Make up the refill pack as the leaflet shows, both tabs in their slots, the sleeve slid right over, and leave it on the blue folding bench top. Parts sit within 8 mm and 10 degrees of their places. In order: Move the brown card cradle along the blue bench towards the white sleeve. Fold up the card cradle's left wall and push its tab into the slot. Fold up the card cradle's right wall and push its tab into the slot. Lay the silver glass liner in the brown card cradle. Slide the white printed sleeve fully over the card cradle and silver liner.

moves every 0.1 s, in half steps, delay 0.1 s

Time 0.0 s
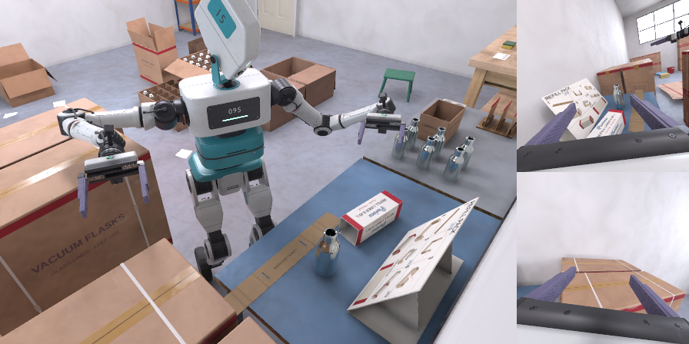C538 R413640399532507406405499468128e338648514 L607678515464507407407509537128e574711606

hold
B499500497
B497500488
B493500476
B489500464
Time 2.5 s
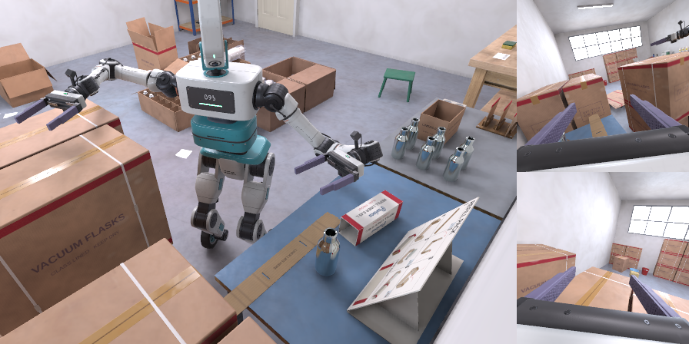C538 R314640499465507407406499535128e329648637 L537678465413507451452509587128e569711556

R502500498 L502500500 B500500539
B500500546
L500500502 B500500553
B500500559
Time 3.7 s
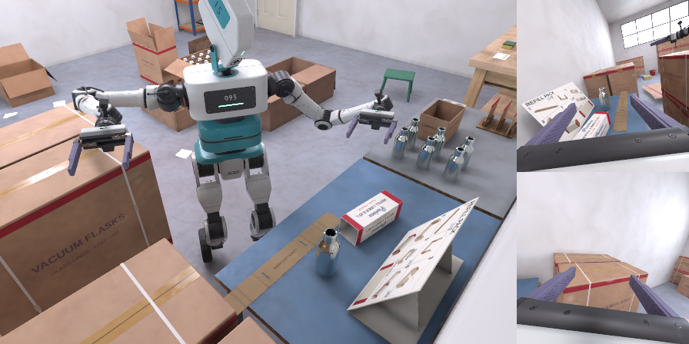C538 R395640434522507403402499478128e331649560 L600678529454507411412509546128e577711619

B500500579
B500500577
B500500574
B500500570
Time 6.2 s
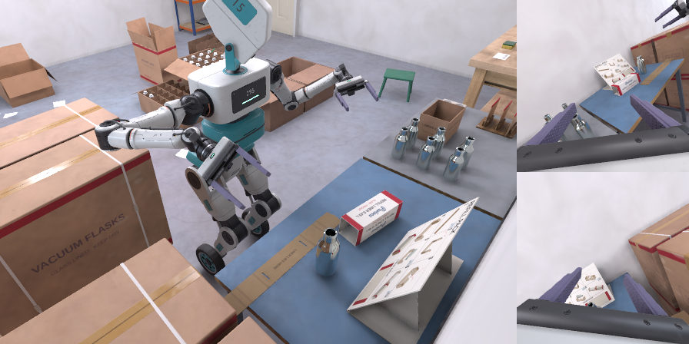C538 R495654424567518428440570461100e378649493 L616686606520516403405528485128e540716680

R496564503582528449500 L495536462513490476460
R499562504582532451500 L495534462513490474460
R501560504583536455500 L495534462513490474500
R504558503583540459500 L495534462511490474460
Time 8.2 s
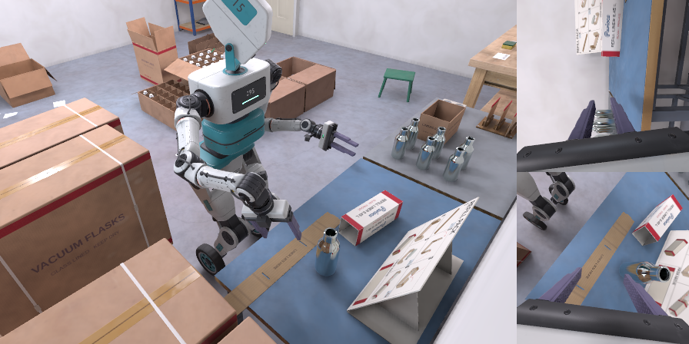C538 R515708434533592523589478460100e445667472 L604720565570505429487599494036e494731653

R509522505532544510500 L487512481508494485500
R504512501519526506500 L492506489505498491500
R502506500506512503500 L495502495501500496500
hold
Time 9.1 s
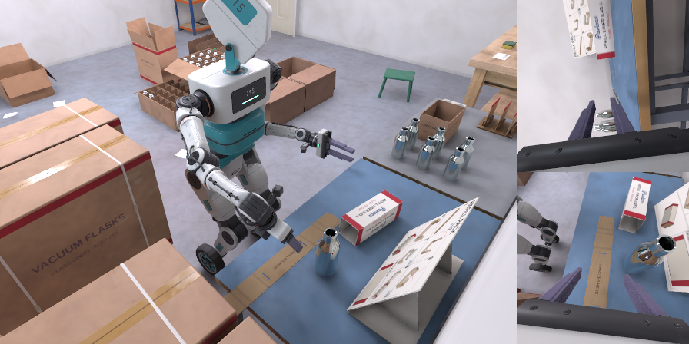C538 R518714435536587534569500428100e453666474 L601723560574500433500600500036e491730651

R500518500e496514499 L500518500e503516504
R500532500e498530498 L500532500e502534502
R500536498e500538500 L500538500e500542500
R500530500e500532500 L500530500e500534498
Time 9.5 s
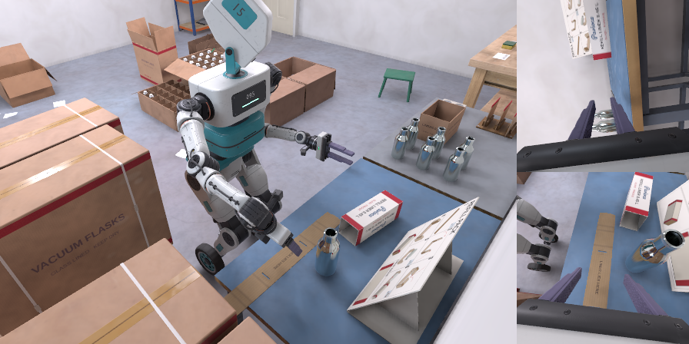C538 R518719435536587534569500428100e452669474 L601728560574500432500600500036e491734651

R500516500e500518500 L500516500e500518498
hold
hold
hold
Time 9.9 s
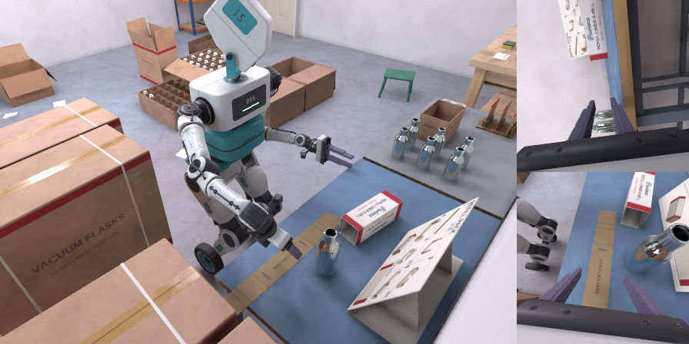C538 R518722435536587534569500428100e453673474 L601731560574500432500600500036e491738651

hold
R501520506
R504540512
R506560517502500498500
R509570521
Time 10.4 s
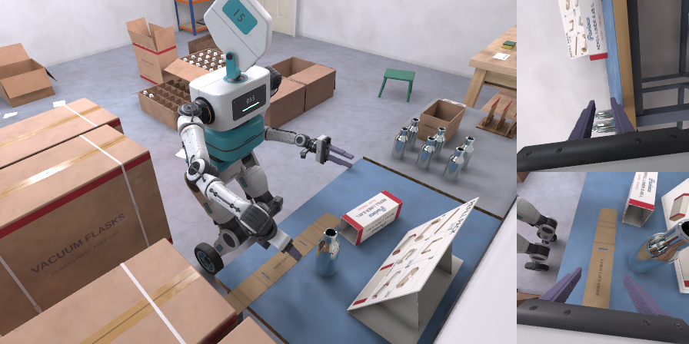C538 R518725436535587534569500428100e451677474 L601731560574500432500600500036e491738651

R506562515
R503544508
R503528504
R502520502
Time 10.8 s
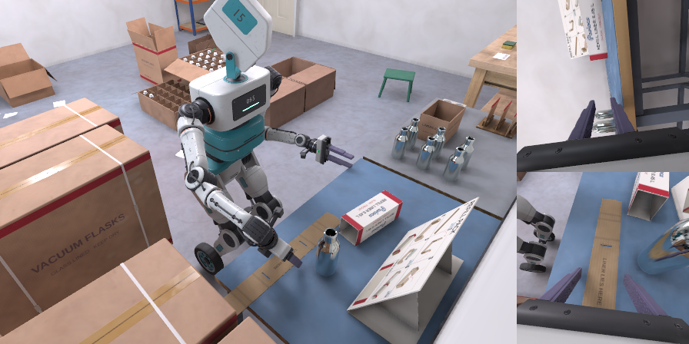C538 R519739439536586535569500428100e449685475 L601732560574500432500600500036e491738651

hold
hold
hold
R500506502
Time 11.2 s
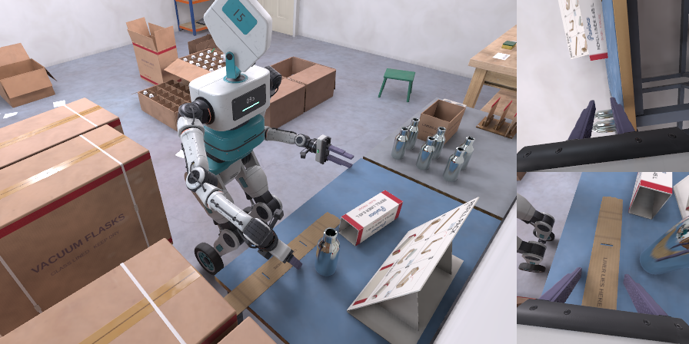C538 R519741440536586535569500428100e449685475 L601731561574500432500600500036e491738651

R500504502500500500460
R502502500500500500460
R502502500500500500460
hold
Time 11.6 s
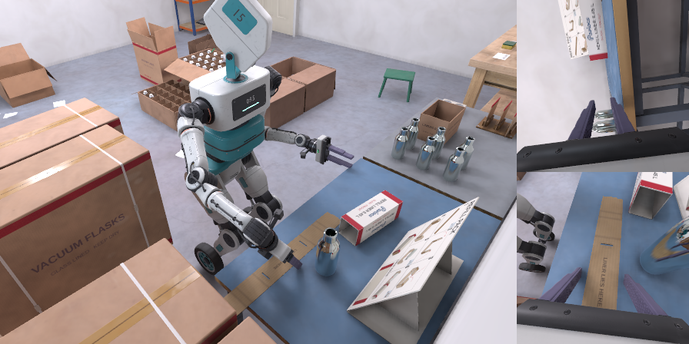C538 R520741440536586535569500428094e449685475 L601732560574500432500600500036e491738651

R500502500500500500460
R500502500500500500490
R500500500500500500490
R500490500500500500490
R500474502
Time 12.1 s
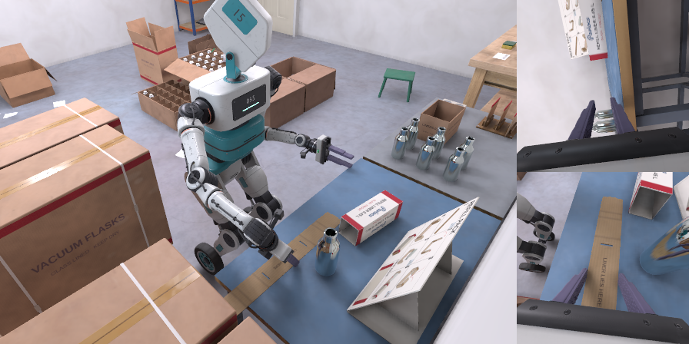C538 R520741440536586535570500428073e450685475 L601731560574500432500600500036e491738651

R507454509
R515448520
R532464540
R546484560500498500500e498512502
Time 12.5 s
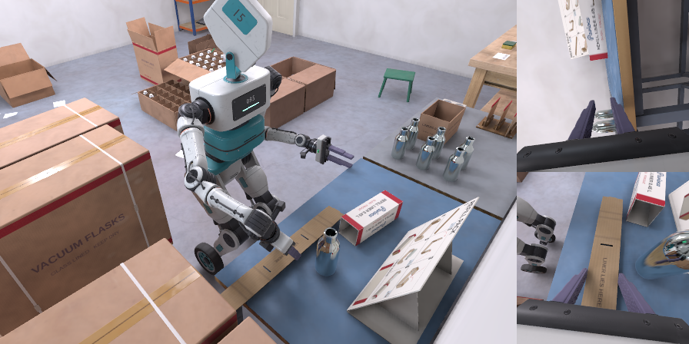C538 R521732442536586535569500428073e448684475 L601731560574500432500600500036e491738651

R554496572
R554498574502498500500
R554500574502496500500
R556500571
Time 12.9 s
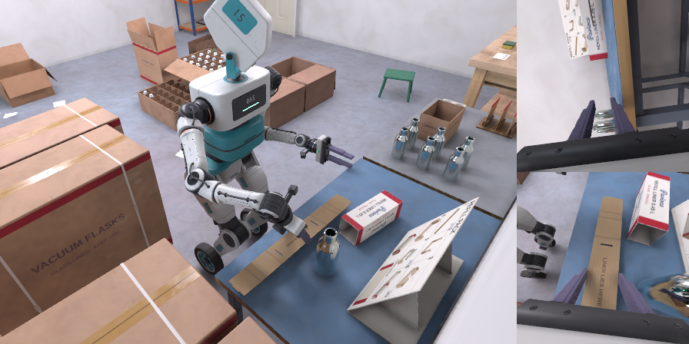C538 R532730456535587535570500429073e449687476 L601731560574500432500600500036e491738651

R556500571
R554500572502498500500
R554500572
R556498571500498498500
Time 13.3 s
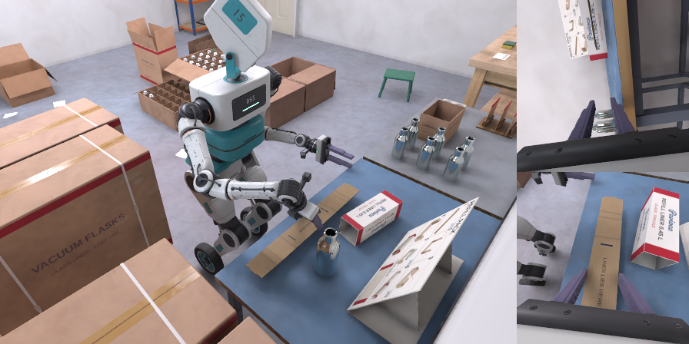C538 R545730472535587536572501430073e455691479 L601732560574500433500600500036e491738651

R556498571500496498500e534502516
R554500572
R554500572
R554498572500498500500
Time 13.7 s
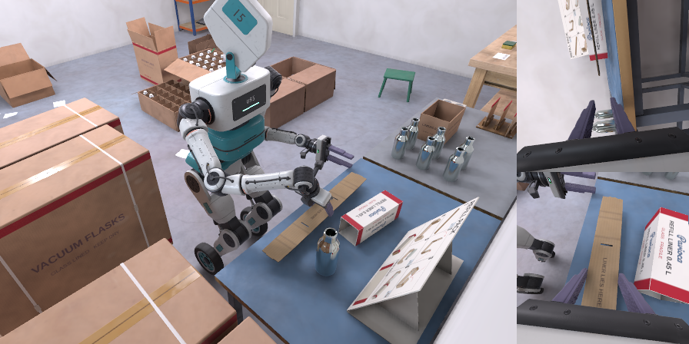C538 R555730486534586537573500431073e464692483 L601732560574500433500600500036e491738651

R551498566
R546500558500498498500
R532500542
R520498526
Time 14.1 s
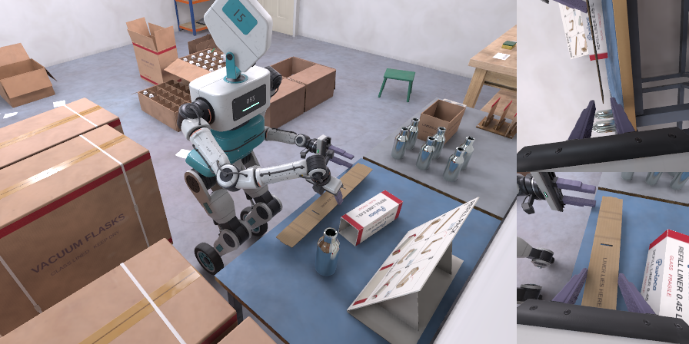C538 R567730502534586537574501432073e474692489 L601732560574500433500600500036e491738651

R510498513
R503500504
hold
hold
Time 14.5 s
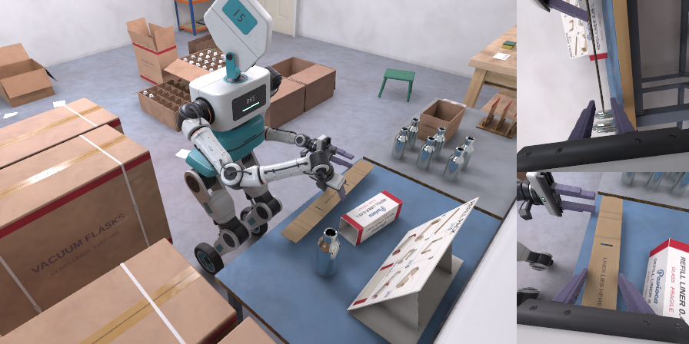C538 R571730507534586537574500433073e476692490 L601732560574500432500600500036e491738651

hold
L511498492
L524496487
L530498480502500498500
L529500478e531508478
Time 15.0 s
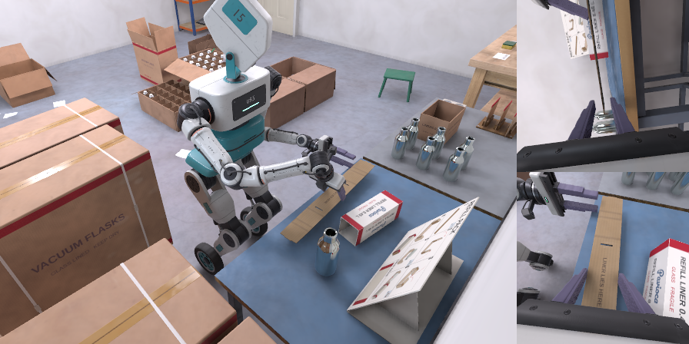C538 R571730507534586537574500433073e476692490 L603731559574500432500600500036e493739649

L526498480e526506480
L516500486500498500464e516504484
L507502493e507502491
Le501502496
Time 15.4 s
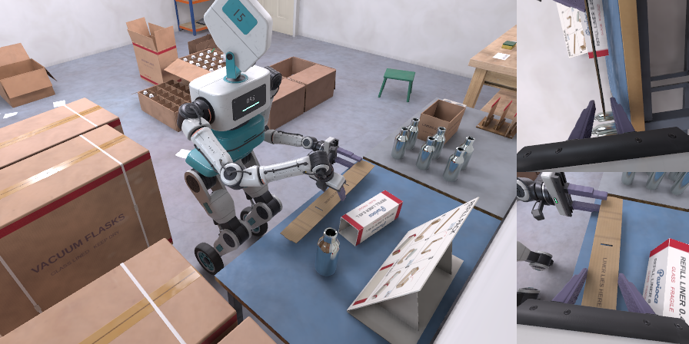C538 R571730507534586537574500433073e476692490 L609731555574500433501600501036e499741645

L500500500
hold
hold
R500504500 L500500500502500500500
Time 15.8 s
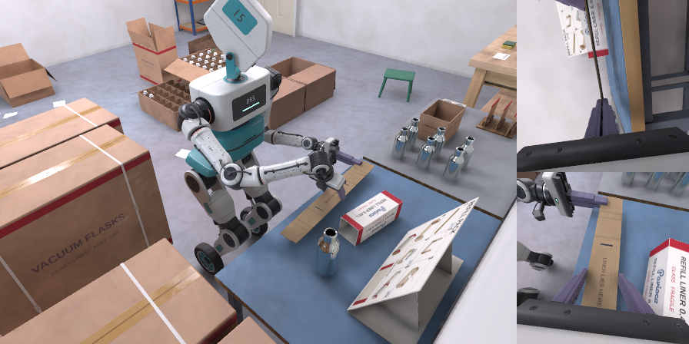C538 R571730507534586537574500433073e476692490 L609731554574500433501600500002e499741644

R500524500 L500504500507500493500
R500544500 L500510500514500486500
R500550500 L498512498518500483500
R500542500498500502500 L498514498518500483500
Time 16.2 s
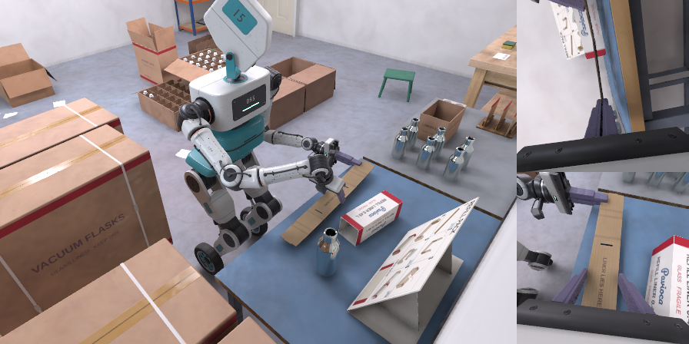C538 R571735507535586538574500433073e475694491 L609732554574500433506600506002e500741645

R500524500 L498512498518500483500
L498508498520500481500
L495492495529500474500
L493472491540500464500
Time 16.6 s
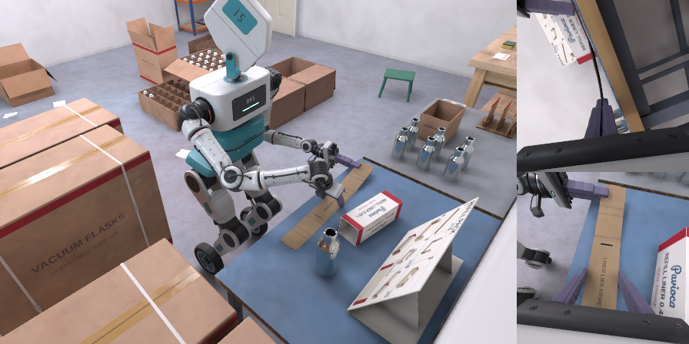C538 R571741507534587537574500433073e475696492 L608734554574500433519596521002e500741647

L486456484552502453500
L481450478561500443500
L476454473565500441500
L472458469567500439500
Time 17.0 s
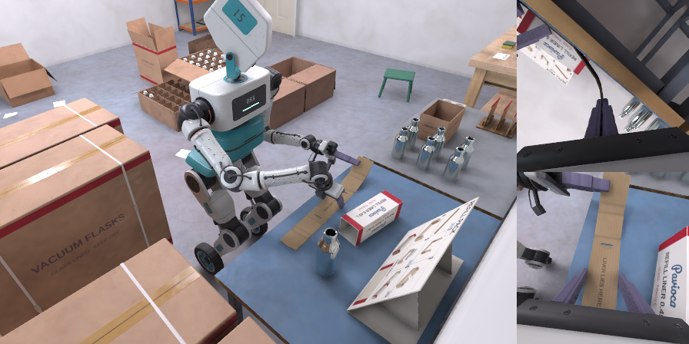C538 R571741507534587537574500433073e475696492 L606727551574500433544575549002e500741645

L470464468567502439500
L469470464567502439500
L467478462567500439500
L465482462567500439500
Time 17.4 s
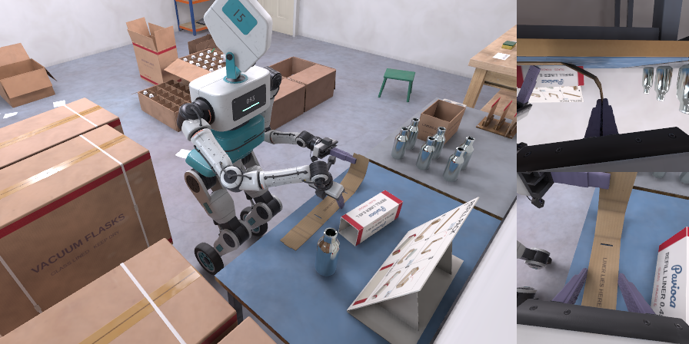C538 R571741507534587537574500433073e475696492 L599718543574500433567506574002e502742643

L465490462569500438500
L467498464569500438500
R500502498500500500500 L467504462567502441500e543500504
L469510466567500441500e549500506
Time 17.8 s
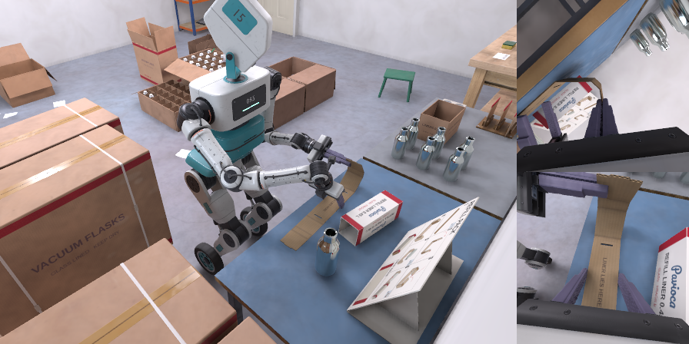C538 R571740507534587537574500433073e475696492 L591715535574500433554440560002e507742642

L474518469567500439500e547500506
R500502500 L476522471569502438500e547498504
L478524475569502440500e545496502
L481526478567502441500e545496502
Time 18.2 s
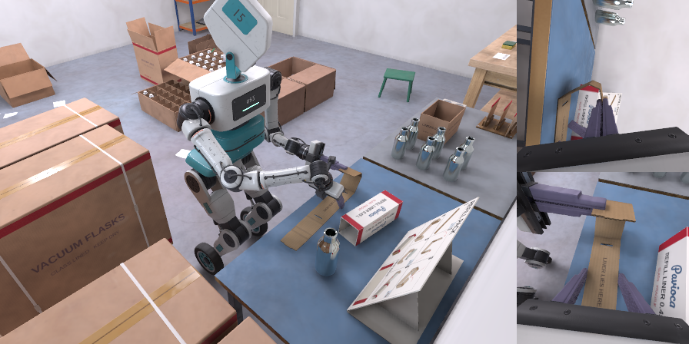C538 R571741507534587537574500433073e475696492 L586718529574500433521405524002e517742642

L485528482567502439500e545494502
L488530485567500439500e543494502
L491530491567500439500
R500500500502500500500 L495528495569500440500
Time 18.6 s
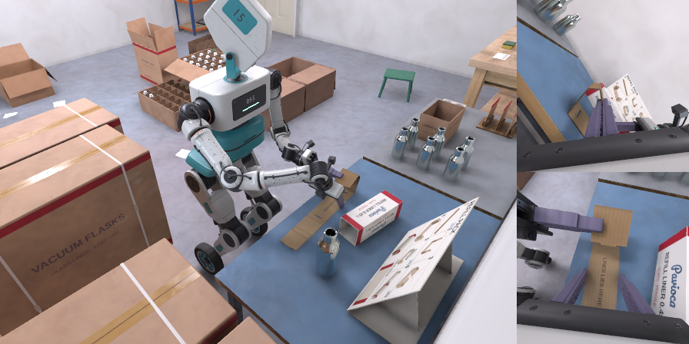C538 R571741507534587537574500433073e475696492 L581724524574500433470411467002e526741643

L499524496569500440500
L500524500567500441500
L503520504559500446500
L503514504551502455500
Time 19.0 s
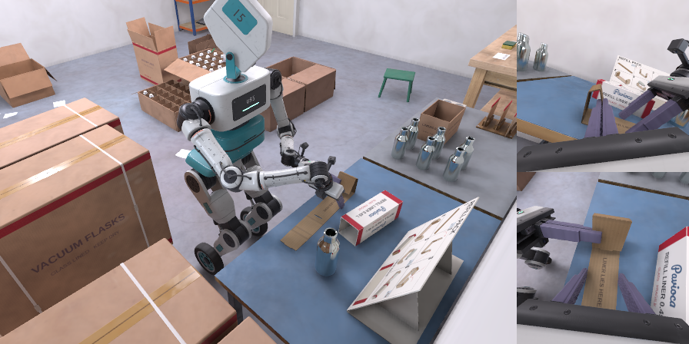C538 R571741507534586537574500433073e475697492 L581730523574500433439460432002e534739643

L502508502536500467500
L500506500523500479500
L502508502
L500510502
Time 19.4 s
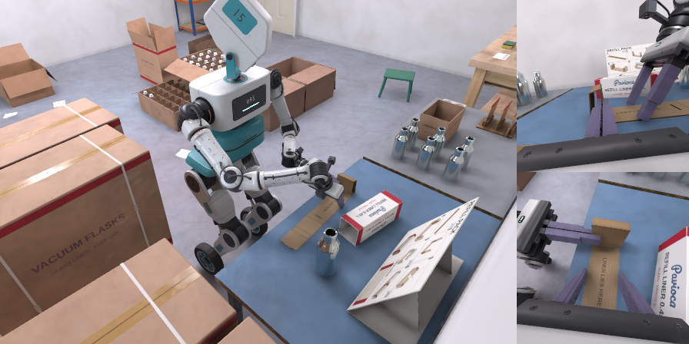C538 R571741507534586537574500433073e475697492 L581732524574500433433499426002e538738644

L500512500
L500512500
L500514500
hold
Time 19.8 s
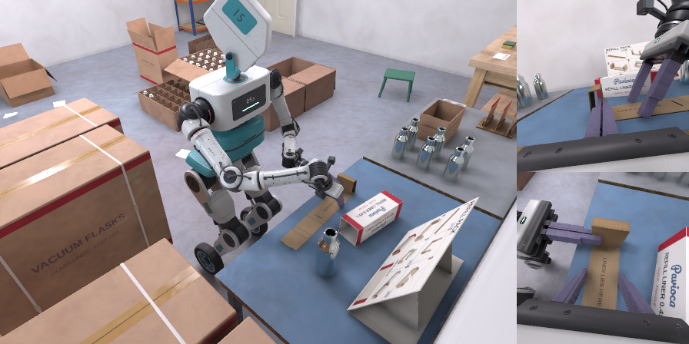C538 R571741507534586537574499433073e475697492 L581733524574499433433500426002e538737644

L500514500502500502500
hold
hold
R500500500502500502500
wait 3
L503512504
hold
L505510505
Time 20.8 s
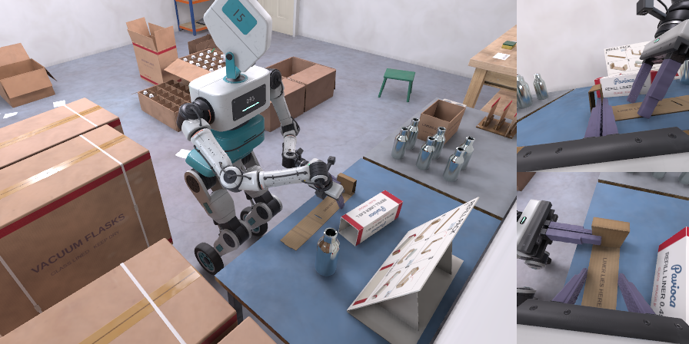C538 R571741507534586537574500433073e475697492 L581733524574500433433500426002e538737644

L507510507
L507508509
L507508507
L505506505
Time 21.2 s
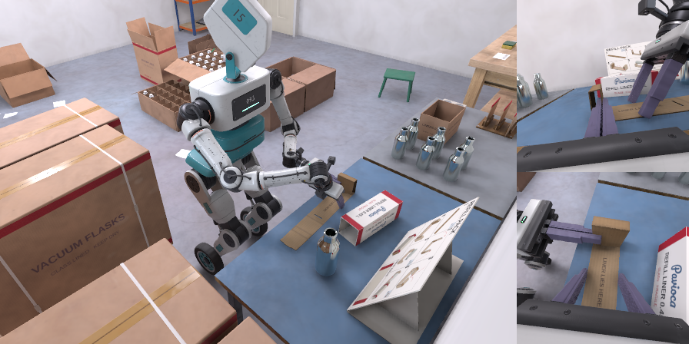C538 R571741507534586538574500433073e475697492 L582733525574500433433500426002e539737645

L500504502
L498506498
L497508496
L496508497
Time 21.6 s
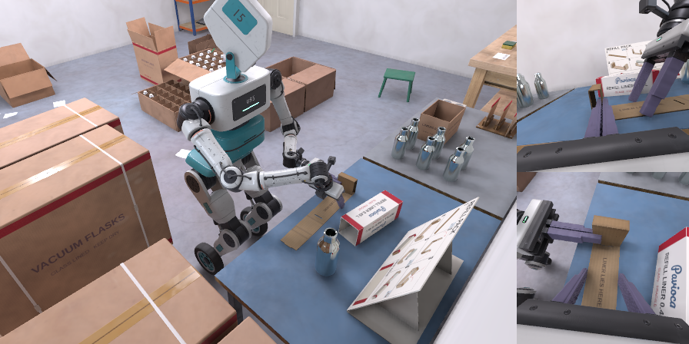C538 R571741507534586538574500433073e475697492 L582734525574500433433500426002e539737645

hold
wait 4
R500500500500500502523
hold
hold
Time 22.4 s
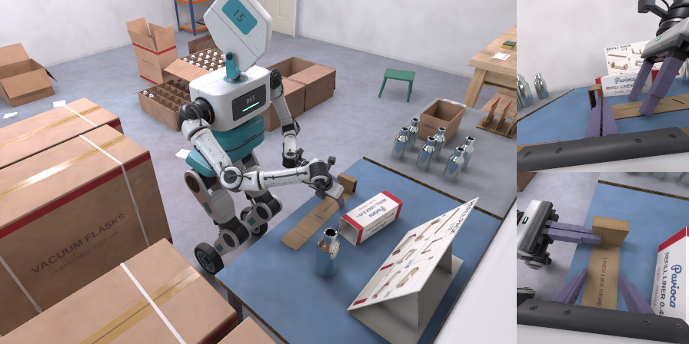C538 R571741507534586538574500433073e475697492 L582734525574500433433500426002e538737645

R500500500500500500500
hold
hold
R500494500
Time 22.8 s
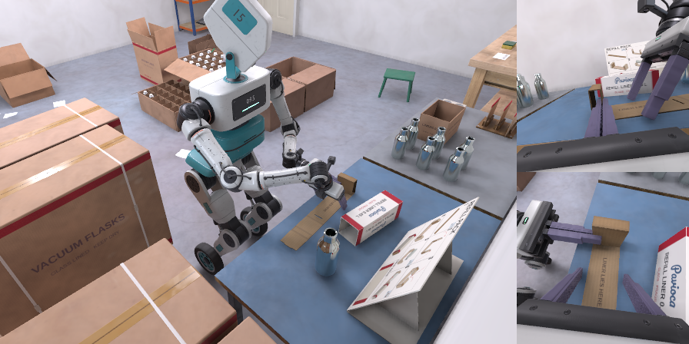C538 R571741507534586537574500433096e475697492 L582734525574499433433500426002e538737645

R500484500 L500504500
R504470501506500487500 L500502500
R510456503515502464500e449528479
R514454500521506445500
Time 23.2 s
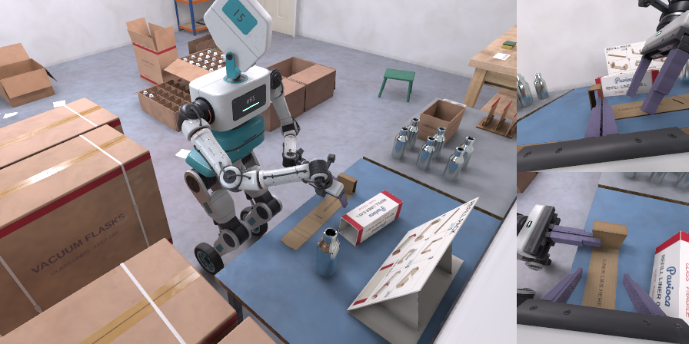C538 R571737507537584539574498433096e473697491 L582734525574500433433500426002e538737645

R518460498521514431500
R515468492516522425500
R508474483511530428500
R497480476504540435460
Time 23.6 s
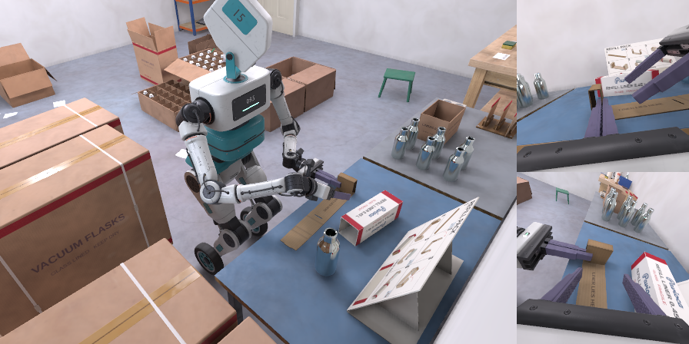C538 R574729507570556544564478426096e453713491 L582734525574500433433500426002e538737645

R482484472494548442460
R462488469486550451460
R443490465477552463460e420566611
R422494462467552476472e432562640
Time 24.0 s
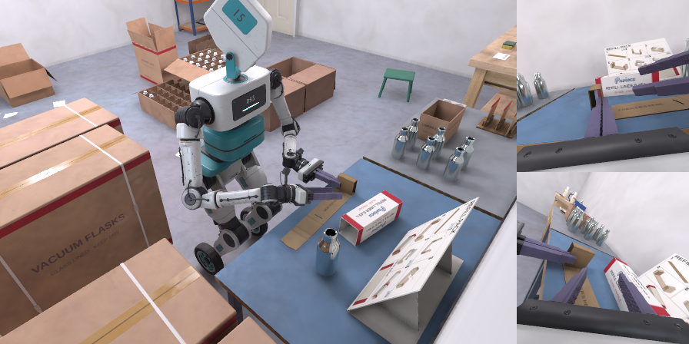C538 R572725501597517517523455413075e432730507 L582734525574500433433500426002e538737645

R403498456456550488500e435544650
R390504448448548501500e437524637 L500500500498500502500
R383510443443544512500e439506617 L500496502495500505500
R385516437438542522500e449494600 L502492502493500509500
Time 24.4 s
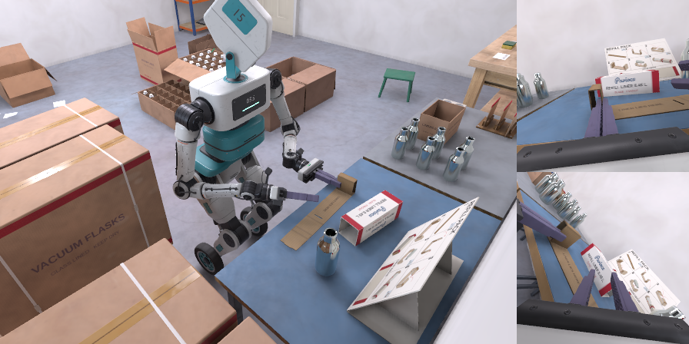C538 R550723491596500474482428434036e417740536 L582734525574500433433499426002e538737645

R388524430433542531500 L504488501491500509500
R398526431436540537500 L504488503489500508500
R413528437443538540500 L502492502491500507500
R435524448454530536500
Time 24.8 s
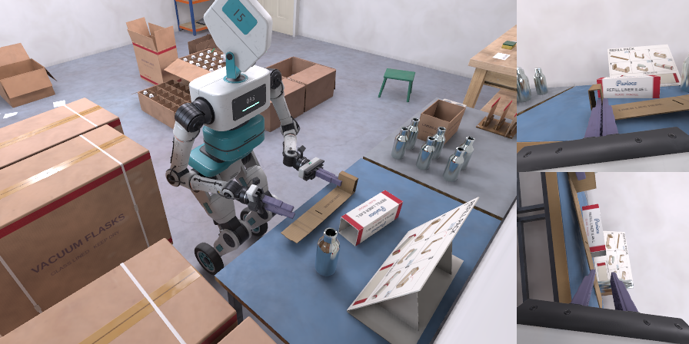C538 R526727477584499446487403481036e407738555 L583732525574500433433490426002e538737646

R459518465471520526500 L500498500
R479510481484512514500
hold
hold
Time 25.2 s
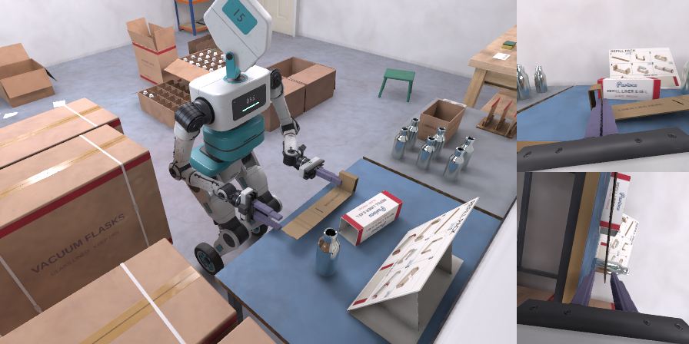C538 R516731469575500434505400506036e409737563 L583731525574500433433488427002e538737646

R500502500
hold
hold
hold
R511494490498500502500
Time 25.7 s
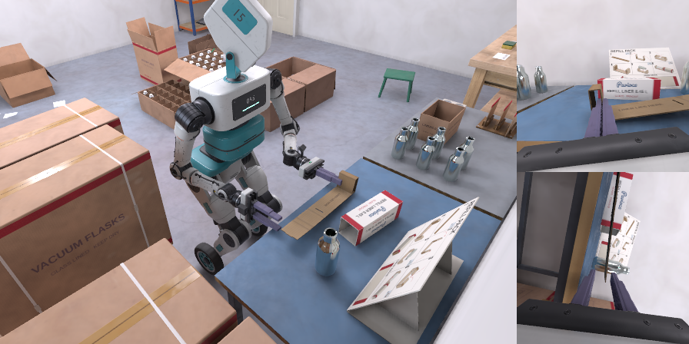C538 R515731469574500433506400507036e409737564 L583731525574500433433488427002e538737646

R521488479
R531488472498502502500
R532490470498502502500 L500500500498500500500
R527494476
